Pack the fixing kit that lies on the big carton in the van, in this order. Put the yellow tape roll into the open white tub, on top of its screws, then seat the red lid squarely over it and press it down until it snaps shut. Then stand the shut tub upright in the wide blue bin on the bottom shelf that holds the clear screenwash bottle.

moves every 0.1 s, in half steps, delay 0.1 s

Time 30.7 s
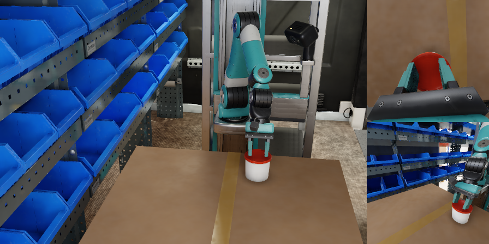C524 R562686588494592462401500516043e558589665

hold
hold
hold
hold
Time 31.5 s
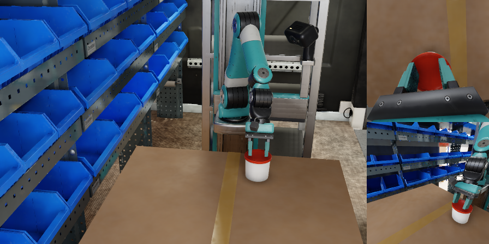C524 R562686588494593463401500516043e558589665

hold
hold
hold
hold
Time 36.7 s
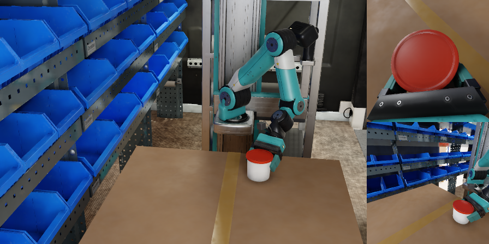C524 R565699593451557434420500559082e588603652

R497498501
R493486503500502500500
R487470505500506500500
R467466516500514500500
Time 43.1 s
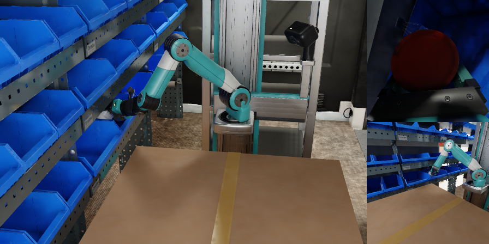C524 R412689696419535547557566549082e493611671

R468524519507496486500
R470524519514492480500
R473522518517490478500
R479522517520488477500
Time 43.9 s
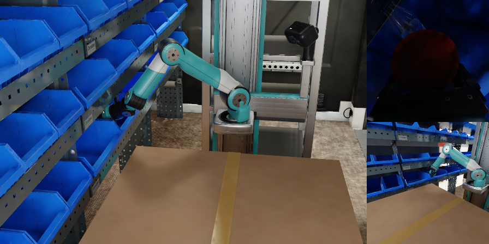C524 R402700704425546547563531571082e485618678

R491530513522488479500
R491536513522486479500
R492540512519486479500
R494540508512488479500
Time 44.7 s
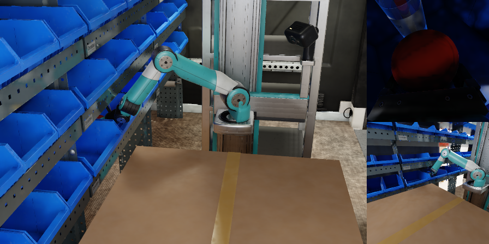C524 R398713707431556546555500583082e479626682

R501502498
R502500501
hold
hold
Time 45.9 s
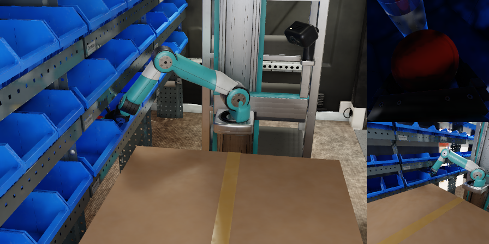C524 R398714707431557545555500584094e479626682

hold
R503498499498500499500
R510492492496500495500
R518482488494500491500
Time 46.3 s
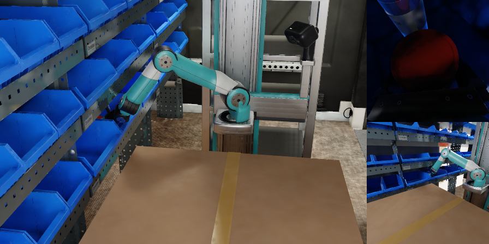C524 R399713707432559544555500584094e479624682

R523478484493500488500
R522474486491502492500
R516474487489508502500
R510474490485514514500
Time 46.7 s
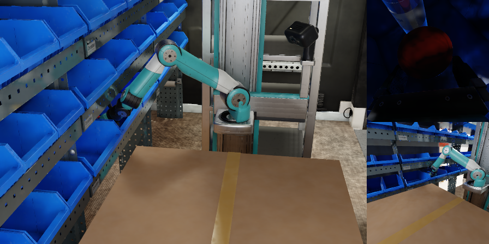C524 R403708704436564542557503582094e484618682

R507474490481518524500
R504470491481518528500
R503468492481518528500
R503468492481518528500
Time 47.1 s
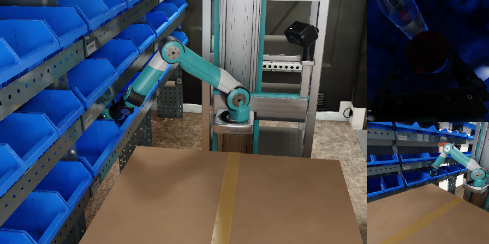C524 R404703702431558542563521574094e486616681

R503466492480516530500
R506470492481514528500
R506470492481514531500
R506472492483512532500
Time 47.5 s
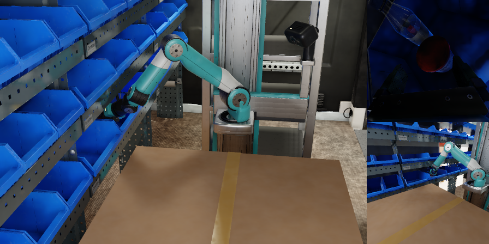C524 R405696700423548543564548560094e489613678

R510472492482510534500
R517470492481510531500
R528468488484508528500
R538464487490506522500
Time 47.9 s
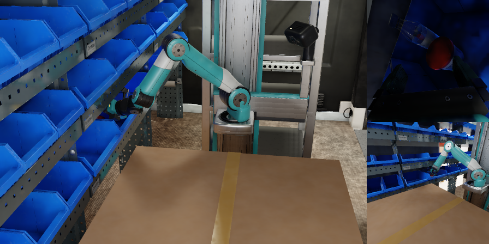C524 R409690698417535543555568549094e491611675

R550470491504500508500
R559478495518496495500
R562488498526492484500
R562494498527492478500
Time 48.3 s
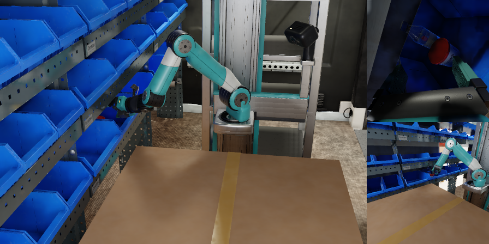C524 R420685697416532544554563556094e498606672

R565500496525492474500
R569508494521490473500
R574512495517490471500
R577516494516490470500
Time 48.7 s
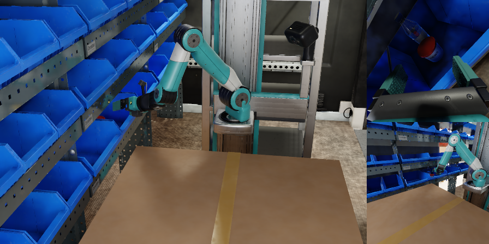C524 R434686696420541544559542568094e506601672

R577518494515490467500
R571518495516488470500
R558514496514490476500
R541510497510492482500
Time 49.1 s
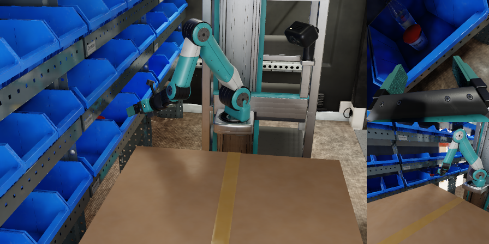C524 R449689694426552543560522577094e513596672

R520506499
hold
hold
hold
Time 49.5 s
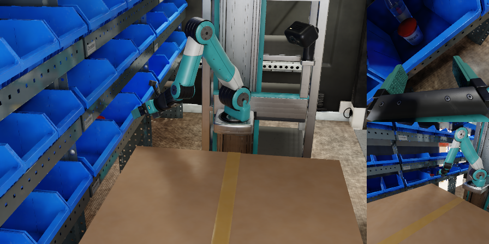C524 R451690694428554543560518578094e514595672

hold
hold
hold
hold
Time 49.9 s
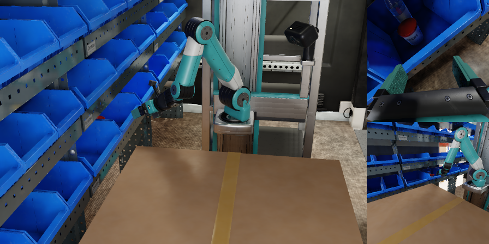C524 R451690694428554543560518578094e514595672

hold
hold
hold
hold
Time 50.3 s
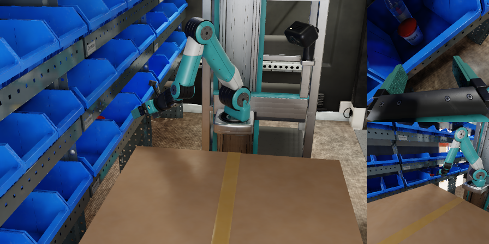C524 R451690694428554543560518578094e514595672

hold
hold
hold
hold
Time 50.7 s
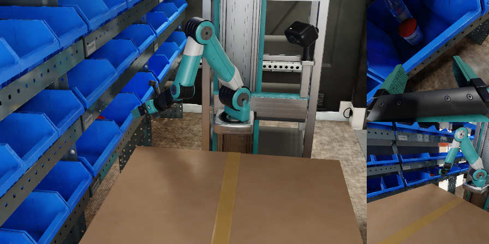C524 R451690694428554543560518578094e514595672

hold
hold
hold
hold
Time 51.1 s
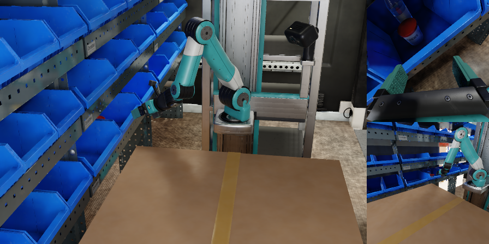C524 R451690694428554543560518578094e514595672

hold
hold
hold
hold
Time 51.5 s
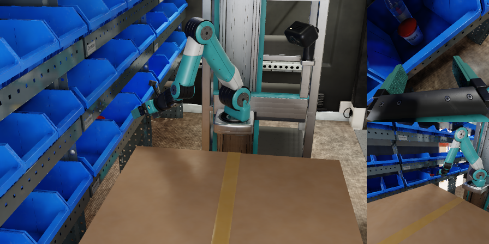C524 R451690694428554543560518578094e514595672

done
